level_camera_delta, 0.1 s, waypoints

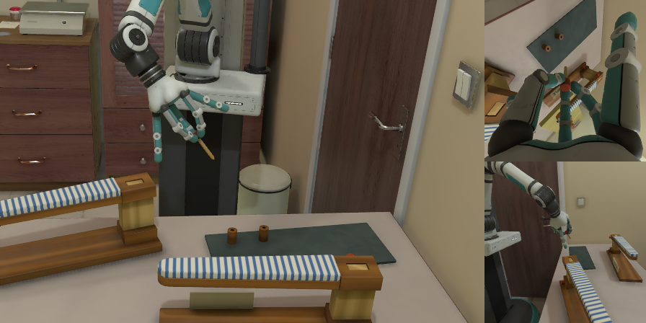R -76 551 1260, 62 76 -19, 23 -40 -89, 13, tips 0 -14 146, 100 -32 140, 9 12 146, -9 12 146, -100 -32 140. Base. Camera 1629, 3 44 90, 100 -6 0

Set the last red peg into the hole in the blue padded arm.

R466483519483513476487t500510494i500500500m494493495r506493495l501500500 B500499500
